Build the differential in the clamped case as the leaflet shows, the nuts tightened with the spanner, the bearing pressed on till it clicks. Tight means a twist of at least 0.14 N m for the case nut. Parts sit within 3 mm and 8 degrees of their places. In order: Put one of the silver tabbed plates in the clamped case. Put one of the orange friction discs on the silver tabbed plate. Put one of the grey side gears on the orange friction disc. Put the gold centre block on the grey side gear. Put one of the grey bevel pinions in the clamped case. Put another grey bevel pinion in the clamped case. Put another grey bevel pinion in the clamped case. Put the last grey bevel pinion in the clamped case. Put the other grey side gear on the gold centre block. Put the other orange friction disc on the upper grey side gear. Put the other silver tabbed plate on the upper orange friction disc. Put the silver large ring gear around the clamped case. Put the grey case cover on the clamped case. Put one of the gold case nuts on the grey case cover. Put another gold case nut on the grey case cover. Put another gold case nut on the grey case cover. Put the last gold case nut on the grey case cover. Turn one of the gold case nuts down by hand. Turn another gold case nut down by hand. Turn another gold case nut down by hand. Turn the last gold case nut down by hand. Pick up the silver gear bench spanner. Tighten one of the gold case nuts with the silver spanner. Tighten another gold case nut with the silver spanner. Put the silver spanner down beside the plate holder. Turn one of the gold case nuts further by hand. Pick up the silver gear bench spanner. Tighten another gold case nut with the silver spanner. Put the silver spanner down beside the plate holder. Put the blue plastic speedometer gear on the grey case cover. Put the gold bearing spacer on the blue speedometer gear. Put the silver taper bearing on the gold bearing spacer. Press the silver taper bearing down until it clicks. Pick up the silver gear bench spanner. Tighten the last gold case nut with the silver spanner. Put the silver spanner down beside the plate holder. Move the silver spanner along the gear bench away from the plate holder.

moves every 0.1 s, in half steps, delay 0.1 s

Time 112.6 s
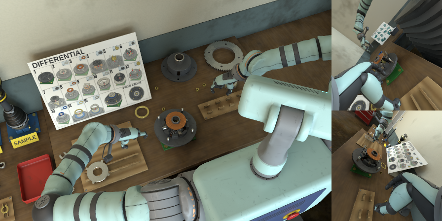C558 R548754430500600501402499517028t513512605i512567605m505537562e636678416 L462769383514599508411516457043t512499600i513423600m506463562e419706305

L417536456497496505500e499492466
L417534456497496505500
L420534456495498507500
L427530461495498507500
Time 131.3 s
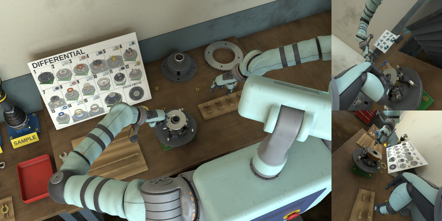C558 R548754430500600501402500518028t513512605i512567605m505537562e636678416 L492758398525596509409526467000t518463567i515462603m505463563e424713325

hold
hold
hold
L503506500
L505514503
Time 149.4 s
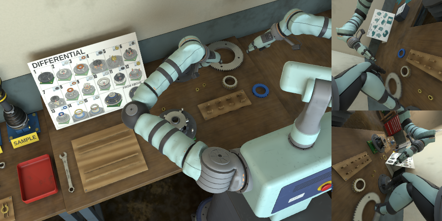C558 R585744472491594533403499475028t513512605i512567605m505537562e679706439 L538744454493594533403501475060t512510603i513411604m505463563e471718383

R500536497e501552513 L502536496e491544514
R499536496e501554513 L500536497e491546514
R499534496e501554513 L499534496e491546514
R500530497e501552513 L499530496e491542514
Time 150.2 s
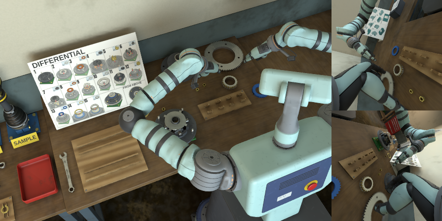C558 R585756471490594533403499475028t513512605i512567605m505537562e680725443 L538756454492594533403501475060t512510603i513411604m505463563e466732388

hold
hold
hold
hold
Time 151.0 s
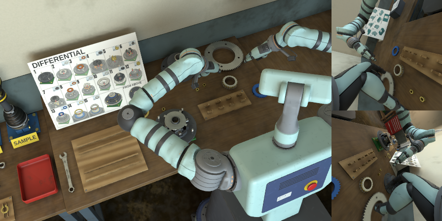C558 R585756471490594533403499475028t513512605i512567605m505537562e680725443 L539756453492594533403501475060t512510603i513411604m505463563e466728387

L499498499
hold
hold
R501504510t500496500i500504500 L502506511t500496501i500504501
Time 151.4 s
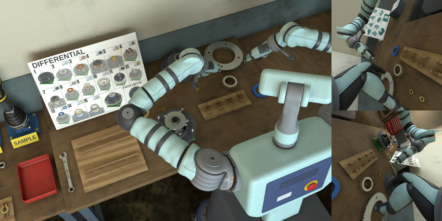C558 R585756471490594533403499475028t513512605i512567605m505537562e680725443 L538756454492594533403501475060t512510603i513411604m505463563e466726387

R499514525t500494500i500506500 L507516532t500491501i500509501
R497528548 L511528557t500487501i500514501
R498538566 L515538580t500497501i500503501
R499544576 L518544592t500493501i500506501m500500498
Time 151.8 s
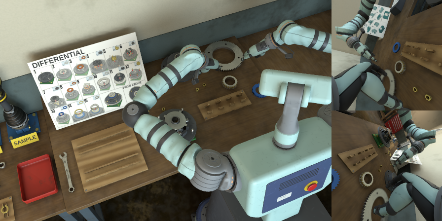C558 R585762481490594533403498475036t513506605i512572605m505537562e677730446 L541762466492594532403501475044t513500605i513423606m505463563e472731395

R500546581 L517546594t500497500i500503500m500500499
R498548582 L517546594503500500500i500501499
R497546581 L517544594t500500499i500501499m500500501
R497544578 L518542592t500499499
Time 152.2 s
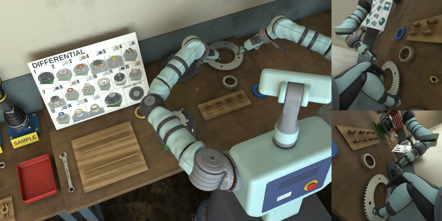C558 R584773499490594532403498475036t513506605i512573605m505537562e669738450 L544773487493594532403501476040t513497605i513425605m505464562e488738407

R497540572501500499500 L516540587503500500500t500498500i500502500
R497528554 L512532564i500504500
R497516532 L508520539t500494500i500508500m500500498
R498504513 L503506516t500501500i500501500m501500500
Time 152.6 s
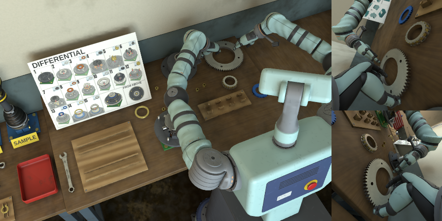C558 R584781512490594532403499474036t513506605i512573605m505537562e660743453 L547781502493594532403501476035t513494605i513430605m505463562e508740414

Lt500500499i500497500m500500501
Lm500500501
hold
hold
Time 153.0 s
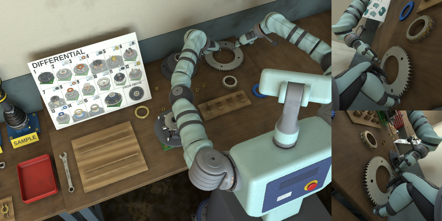C558 R584781512490594533403499475036t513506605i512573605m505537562e660743453 L547781503493594533403501476036t513494604i513427605m505463563e509740415

hold
Lt500500501
L499494493
hold
R497496497 L499496493
hold
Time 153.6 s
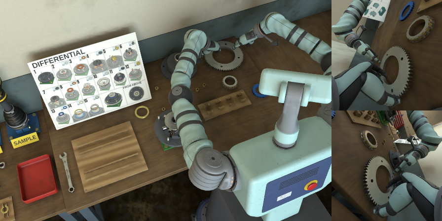C558 R584781512490594533403499475036t513506605i512573605m505537562e660743453 L547781503493594533403501476036t513494605i513427605m505463563e509740414

hold
R500496497
R499502496 L496502493
R496514493500502500500 L495514491
R495522491 L492524491
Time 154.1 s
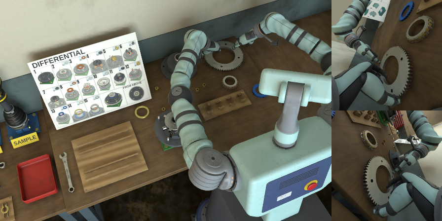C558 R584782512490594533403499475036t513506605i512573605m505537562e660744453 L547782503492594533403501476036t513494605i513427605m505463563e508741414

R496522493 L495526491
R497520494 L497520494
R499518496 L500518494500502500500
R500512497 L500512494
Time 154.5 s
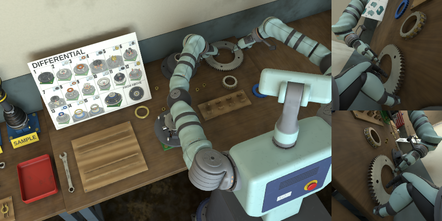C558 R583787511491594533403499476036t513506605i512573605m505537562e660747452 L546787502493594533403501476036t513494605i513427605m505463563e508744414

R499504496
hold
L499498496
Lt501500499
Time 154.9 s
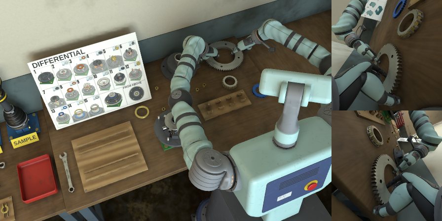C558 R583789511491594533403499476036t513506605i512573605m505537562e660747452 L547789502493594533403501476036t512494605i513427605m505463563e509744414

Rt500506500i500495500 Lt501497500i500506500
Rt500512500i500490500 Lt500491500i500511500
Rt500512500i500489500 Lt500488500i500512500
Rt500511500i500488500 Li500509500
Ri501498500 Lt501490500i500499500
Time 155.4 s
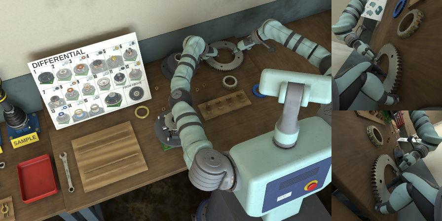C558 R583789511491594533403499476022t512516605i512565606m505537562e660747452 L547789502493594533403501477025t511487605i512435606m505463563e509744414

Rt501507498i502488497 Lt501490500
Rt503521493i504474491m500500498 Lt502489498i502517497m500500499
Rt505534485i506462483m500500497 Lt503476492i504532490m500500497
Rt504535485 Lt505467485i506541482
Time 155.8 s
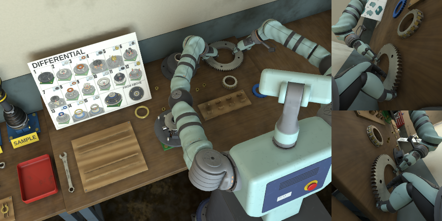C558 R583789511491594533403499476019t513518604i513562605m505537561e659747452 L547789502493594533403501477018t511480604i512435606m505463562e509744414

Rt504536484i506461482m500500497 L497498494m500500497
Lt506464484i507540482m500500497
Rm500500497
Lm500500497
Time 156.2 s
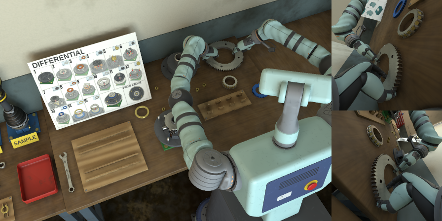C558 R583789511491594533403499476018t513520604i513563605m505537557e660747452 L547789502493594533403501477017t511480604i512437605m505463557e509744414

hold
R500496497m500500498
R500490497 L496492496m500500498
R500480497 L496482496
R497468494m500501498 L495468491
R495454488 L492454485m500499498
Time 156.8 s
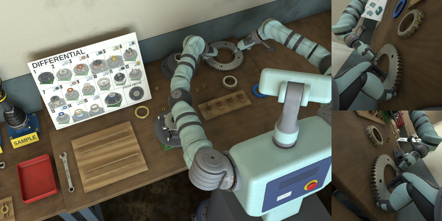C558 R583788512491594532403499476018t513520604i513563605m505537554e660746453 L547788502493594533403501477017t512480604i512437605m505463554e507744414

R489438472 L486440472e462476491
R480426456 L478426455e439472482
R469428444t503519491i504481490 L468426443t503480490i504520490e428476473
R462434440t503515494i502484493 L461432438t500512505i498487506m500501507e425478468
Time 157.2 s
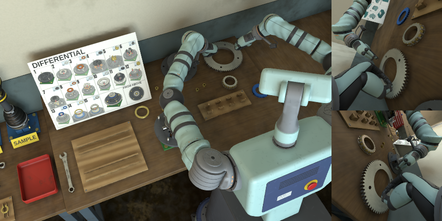C558 R580775505491594533403499476000t512537599i515542600m505538553e662739453 L543775496492594534403501476000t513464600i515458600m505462552e494738409

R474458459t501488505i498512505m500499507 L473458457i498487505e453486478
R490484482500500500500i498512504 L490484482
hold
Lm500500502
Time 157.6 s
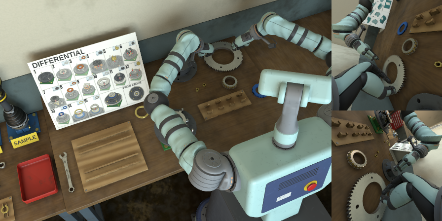C558 R575768498491594533403499476004t513528603i514552605m505536559e662737453 L539768489493594533403501476007t513475605i513446605m505463559e487736406

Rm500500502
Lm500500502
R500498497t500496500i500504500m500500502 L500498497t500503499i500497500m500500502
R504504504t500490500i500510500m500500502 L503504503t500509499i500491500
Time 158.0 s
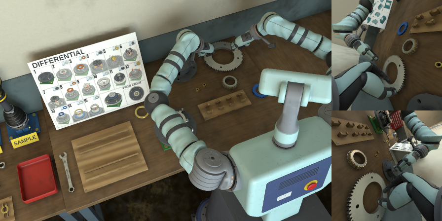C558 R575768498491594533403499476008t513525604i513554605m505536561e662737453 L539768489493594533403501476009t513476605i513445605m505464561e487736406

R507508510t500485500i500514500 L508510509t500514500i500486500
R509512513t500484500i500515500 L509512513t500516500i500485500
R509514513t500489500 L509512513500498500500
R509512513500498500500 L511512512
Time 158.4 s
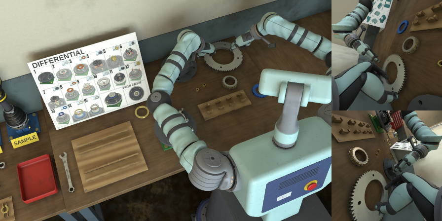C558 R577771501491594533403499476032t513509604i513570605m505536563e662739453 L540771492493594533403501476031t513491605i513430605m505464562e491737408

R511512515 L508512512
R509512516 L508512512
R508512515 L509512513
R509512513 L509512513503498500500
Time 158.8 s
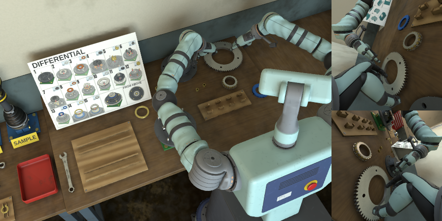C558 R579775505490594533403499475037t513505604i513573605m505536563e661741453 L542775495493594533403501476036t513495604i513427605m505464562e496739410

R509512513 L511512512
R508512515 L509512510
R508512515501498499500 L508512512
R508512512 L508510512500498500500
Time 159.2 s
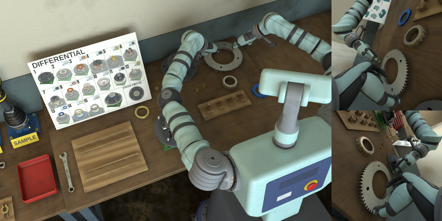C558 R581778509490594533403499474037t513505604i513573605m505536563e660743453 L545778499492594533403501475037t513495604i513427605m505464562e501740412

R507508507 L507508507
R503502503
hold
L499496496
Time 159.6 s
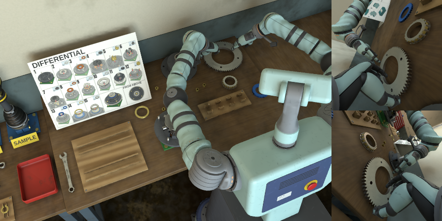C558 R582780511490594533404499474037t513505604i513573605m505536563e659743453 L546780501492594533403501474037t513495604i513427605m505464562e504740413

R500496497
hold
hold
hold
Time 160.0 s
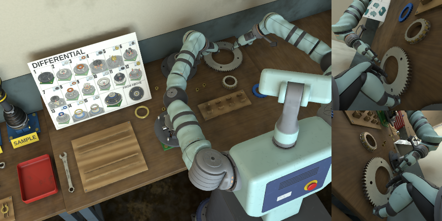C558 R582780511491594533403499474037t513505604i513573605m505536563e660743453 L546780501492594533403501474037t513495604i513427605m505464562e504740413

hold
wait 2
L497496497
hold
hold
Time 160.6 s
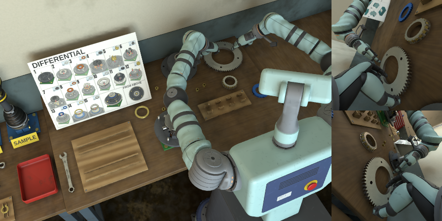C558 R582780511491594533403499474037t513505604i513573605m505536563e660743453 L546780501492594533403501474037t513495604i513427605m505464562e504740413

R497510497500498500500 L500510492500498500500
R496524498500496500500 L499524490500496500500
R496528498 L499528493
R497524497 L500524494
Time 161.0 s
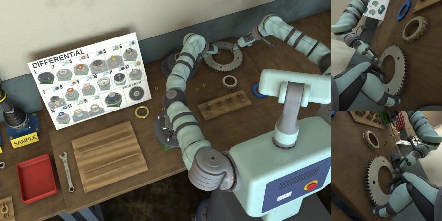C558 R582785511490594533404499472037t513505604i513573605m505536563e658746453 L546785501492594533404501473037t513495604i513427605m505464562e504743413

R499522496 L500520494
R500518497 L500516494
R500510497 L499512496
R499506499 L499508496
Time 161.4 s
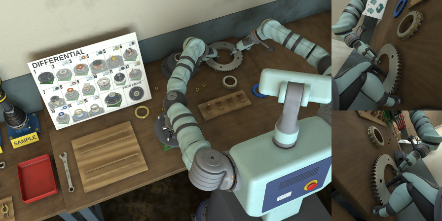C558 R582789511490594533404499472037t512505604i513573605m505536563e658748453 L546789500492594533404501473037t513495604i513427605m505464562e504745412

hold
R499504499
hold
Rt501501501 Lt502499501
Rt502501501
hold
Lt503498500
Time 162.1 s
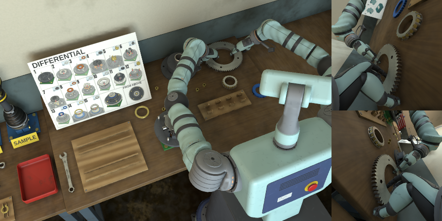C558 R582789510490594533404500472037t512505605i513573605m505536563e658748453 L546789500491594533404500473037t511495605i513427605m505464562e505745412

R499502501 L496502498
R500498500t503502500i500501500 L496498498
Lt504499501
hold
hold
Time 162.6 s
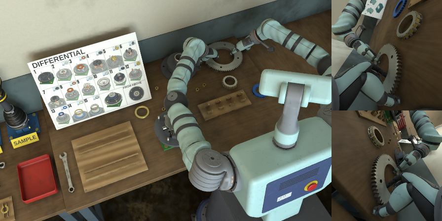C558 R582789511490594533404500472037t513505605i513573605m505536563e658748453 L546789500491594533404500473036t513494605i513427605m505464562e504745412

hold
Lt503499500
hold
Rt501502500i500497500 Lt501500499i500503500
Rt500508500i500491500 Lt500495499i500509500
Rt500511500i500487500 Lt500490500i500513500
Rt500511500i500488500 Lt500488500i500512500
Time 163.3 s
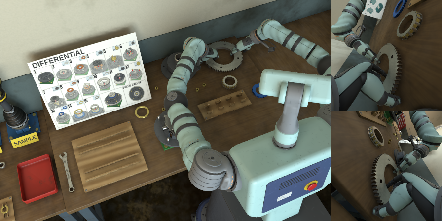C558 R582789511490594533404500472032t512508605i513568605m505536563e658748453 L546789500491594533404501473032t512493604i513432605m505464562e504745412

Rt501510500i500491500 Lt501488500i500499500
Rt501509500i500501500 Lt501490500
Rt501504499i501492499 Lt501499500i500503500
Rt502518495i503477494m500500498 Lt502489498i502519497m500500499
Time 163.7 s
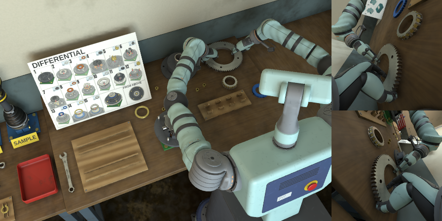C558 R582789511490594533404500472022t512516605i512564606m505536563e658748453 L546789500491594533404501473022t512482605i513432605m505464562e504745412

R499500499t504531488i505464485m500500497 Lt503475491i504533490m500500497
Rt505535485i507461482 Lt505465485i506540482
Rt505536485i507460481m500500497 Li506538483m500500497
Lt505465484i507540481m500500497
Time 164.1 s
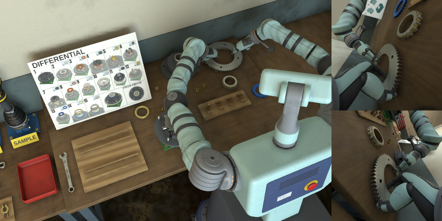C558 R582789511490594533404499472018t512519604i512562605m505537558e658748453 L546789500491594533404501473017t512480604i512437605m505463558e504745412

Rt504536484m500500497
Lm500500497
hold
Rm500500497
R499496499 L497496497t504466485i507540482m500500498
R499494499 L497494497
R500490497t504533486i507463483m500501498 L496490496
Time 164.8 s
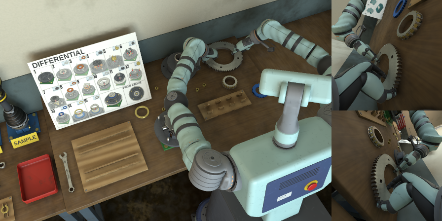C558 R582789511490594533404500472018t512519604i512562605m505537554e658748453 L546789500491594533404501473017t512480604i512437605m505463555e504745412

R500486497t504534486i507462483 L497486494t503469487i506537484m500499498
R500478497t504536485i508460481 L497480494t503466484i506541481
R502472496i507460481 L499472493
R500468494501500501500 L499468493
